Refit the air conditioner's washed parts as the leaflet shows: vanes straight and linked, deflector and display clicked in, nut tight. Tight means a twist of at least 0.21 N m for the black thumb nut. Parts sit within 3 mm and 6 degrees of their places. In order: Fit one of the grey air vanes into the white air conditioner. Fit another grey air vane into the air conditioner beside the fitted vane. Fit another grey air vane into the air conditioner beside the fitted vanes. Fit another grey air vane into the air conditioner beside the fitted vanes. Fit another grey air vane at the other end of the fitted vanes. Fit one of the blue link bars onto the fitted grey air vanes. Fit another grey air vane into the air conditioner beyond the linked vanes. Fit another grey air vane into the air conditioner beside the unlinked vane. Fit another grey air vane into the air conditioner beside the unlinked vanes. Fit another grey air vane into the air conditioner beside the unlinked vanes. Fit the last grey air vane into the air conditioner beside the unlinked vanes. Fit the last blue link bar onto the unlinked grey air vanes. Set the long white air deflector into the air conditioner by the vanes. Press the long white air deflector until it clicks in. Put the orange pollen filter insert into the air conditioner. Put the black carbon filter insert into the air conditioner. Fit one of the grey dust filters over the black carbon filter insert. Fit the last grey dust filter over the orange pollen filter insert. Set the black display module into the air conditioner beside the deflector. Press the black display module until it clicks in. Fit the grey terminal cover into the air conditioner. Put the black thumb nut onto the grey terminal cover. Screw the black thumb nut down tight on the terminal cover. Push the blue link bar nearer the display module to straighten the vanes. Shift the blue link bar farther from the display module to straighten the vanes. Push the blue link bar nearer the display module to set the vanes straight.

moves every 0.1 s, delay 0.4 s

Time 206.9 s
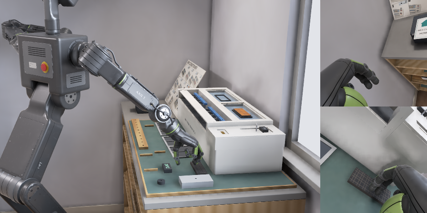C515 R528649600501600500599499515048t515515625i524578625m507578625r490540566l479539560e448552583 L393599804500600501439501421047t515484625i524422626m506422626r490460566l479461559e301545792

R500504501e502505500
R501509501501499500500e503508500
R501508501e503507500
R500505501e501503500
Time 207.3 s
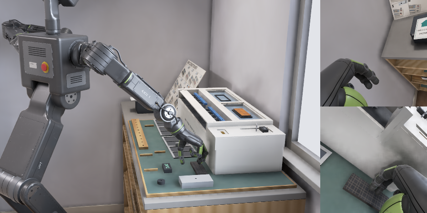C515 R531649600500600500599500515048t515515625i524578625m507578625r490540566l479539560e451551584 L393599804500600501439501421047t515484625i524422626m506422626r490460566l479461559e301545792

R499504501e501504500
R498503500e500502500
R494503499e496501499
R489503499i500500501e489503497
